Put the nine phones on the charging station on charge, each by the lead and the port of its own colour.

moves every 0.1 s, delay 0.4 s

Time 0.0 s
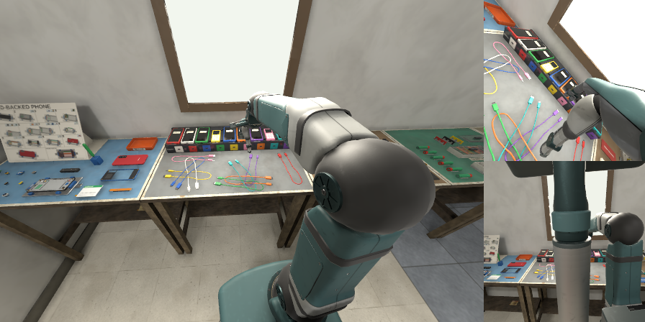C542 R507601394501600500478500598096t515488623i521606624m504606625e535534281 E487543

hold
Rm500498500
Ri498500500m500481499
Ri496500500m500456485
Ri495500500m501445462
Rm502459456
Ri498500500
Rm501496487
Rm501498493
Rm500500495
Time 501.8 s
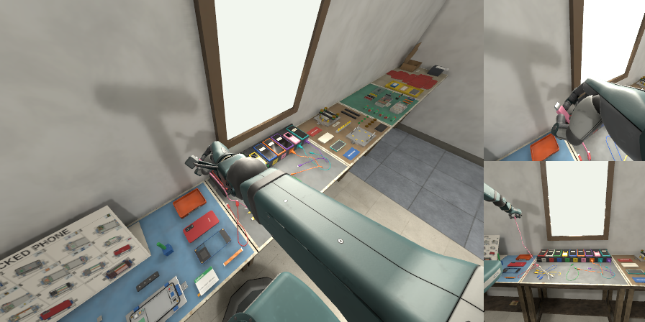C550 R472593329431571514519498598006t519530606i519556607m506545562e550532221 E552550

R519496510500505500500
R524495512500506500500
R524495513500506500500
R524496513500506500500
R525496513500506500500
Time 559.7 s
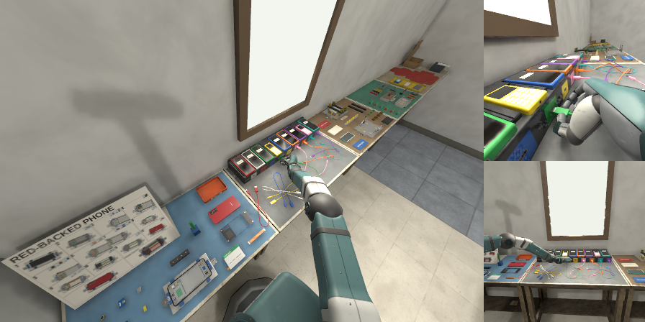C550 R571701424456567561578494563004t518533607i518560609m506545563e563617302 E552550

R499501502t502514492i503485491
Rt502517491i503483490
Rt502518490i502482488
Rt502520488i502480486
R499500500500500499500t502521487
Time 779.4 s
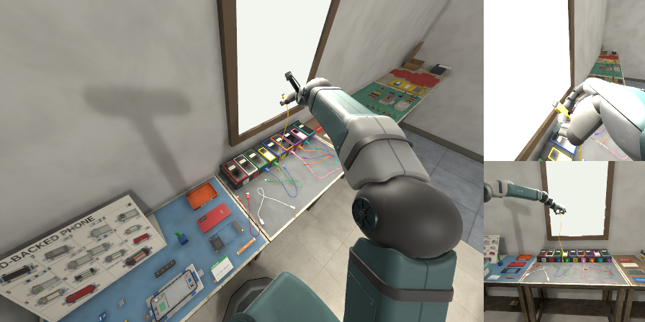C550 R547590411450571550570499572005t517533606i519560608m506545562e553552274 E552550

R500508501
R502510498
R504510495
R507509492500501500500
R509508489
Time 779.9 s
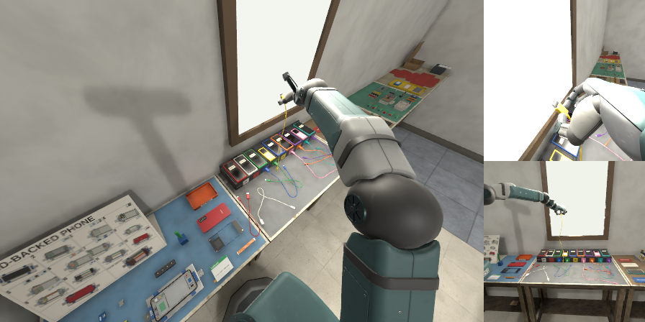C550 R546593413450570550570499572005t517533606i519560608m506545562e553555276 E552550

R510507487500501500500
R512509484499502500500
R515510480499502500500
R517512477500503500500
R519513476500503500500
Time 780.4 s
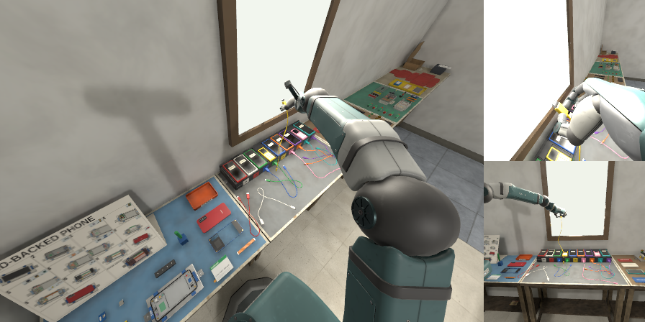C550 R550597409451570551571498571005t517533606i519560608m506545562e554551273 E552550

R519515476500503500500
R520519475500503500500t500508496i501491495
R522523473499504500500i501492496
R523526471499504500500
R523528471500504500500t501509496i502490495
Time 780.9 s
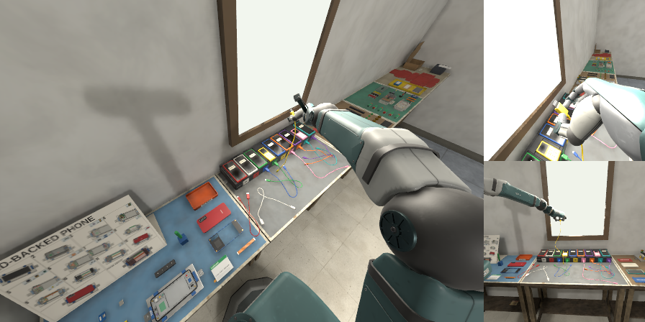C550 R559605397454570554575498567005t517533606i519560608m506545562e556545264 E552550

R523530472500504500500t501508496i501491495
R521528474499504500500t502510495i502490494
R514517483499503500500t501512494i502488493
R506506493500501500500t501510495i502489494
Ri502490494
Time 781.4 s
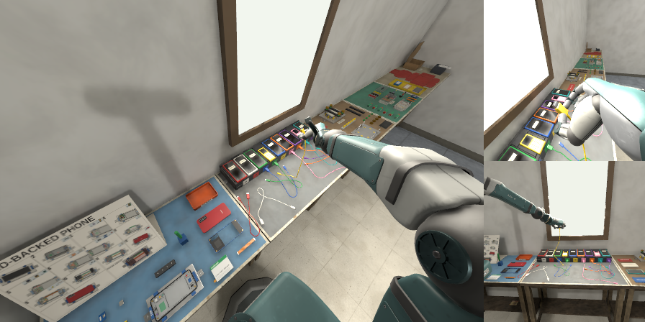C550 R570618383457570557579498561005t517533606i518560608m506545562e558541257 E552550

Rt501507496i502492495
hold
Rt501507497
hold
R500500500
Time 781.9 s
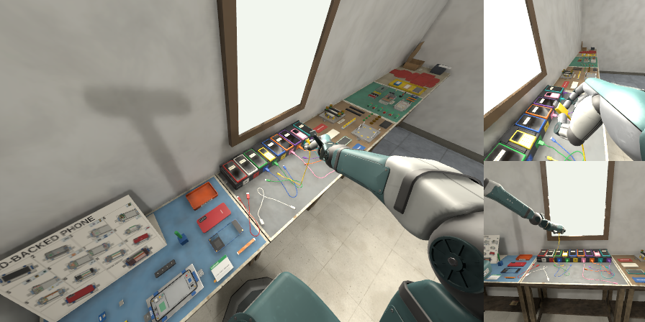C550 R573622379459571558581499559005t517533606i519560608m506545562e559541256 E552550

hold
R505505496500501500500
R515517488500503500500
R524527482500505500500i501493496
R529531481500506500500
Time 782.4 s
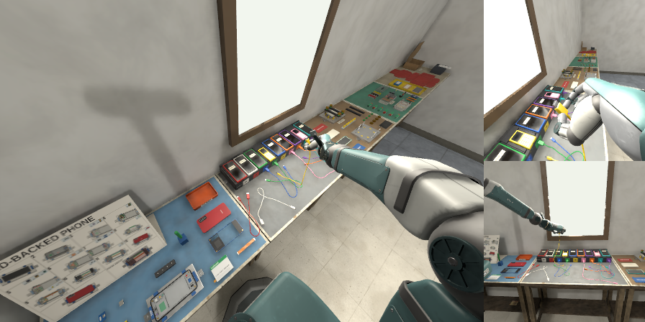C550 R573622379459571558581499559005t517533606i519560608m506545562e559541256 E552550

R530531485500506499500
R530533492500505499500t500506497
R531534500500505500500
R532533508500505500500
R530532512500504500500
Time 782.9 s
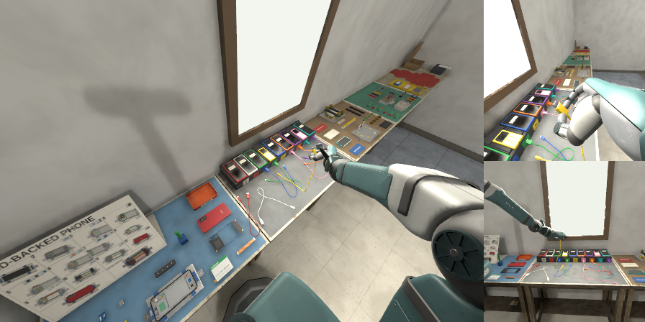C550 R586636371464571561585498552005t517533606i519560608m506545562e563543259 E552550

R527533515500504500500t501507497
R524535517500503500500t501508496i501491495
R518537520t501510495i501490494
R511538521t501512494i502488493
R506538522501500500500t502513493i503487492
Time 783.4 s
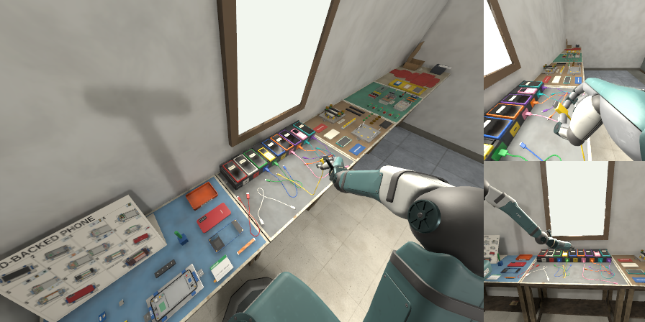C550 R599652376469571563589498546005t517533606i519560608m506545562e571553271 E552550

R504538523t502515492i503486491
R503539524501499500500
R501538524t501515492i500485491
R498537525501499500500i500485491
R494534525502499501500
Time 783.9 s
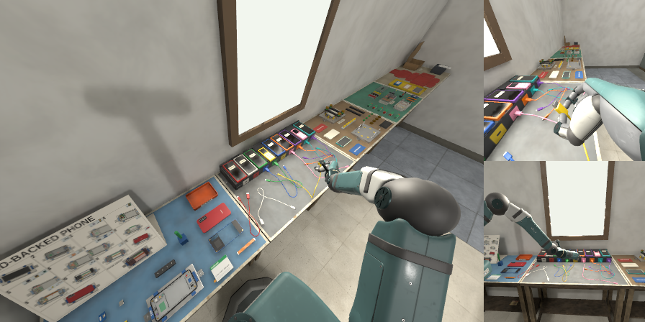C550 R605672387469570564589498545004t517533606i521560608m506545562e577571285 E552550

R489530524502498501500
R484526523502497501500
R481523523502497501500
R480521523502497501500
R479520524502497501500
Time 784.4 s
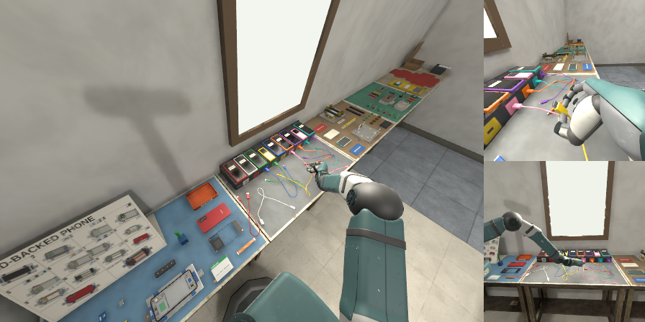C550 R603690400467569564588499547004t516534606i522559608m506545562e577591295 E552550

R480519521502497501500
R484516517t503515492
R489512511501498500500t503514493i499486492
R493509507501499500500t503510495i499490494
R495507506t502507497i496493496
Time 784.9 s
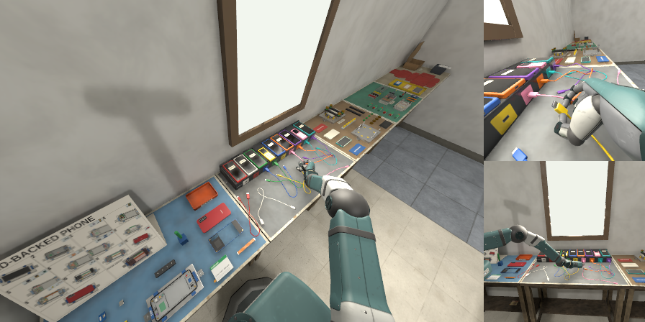C550 R591703413462566564585498552004t516534606i522559608m506545562e573609300 E552550

R496507505
R497505503500499500500
R498503501
Rt501508496i502492496
Rt501510495i502490495
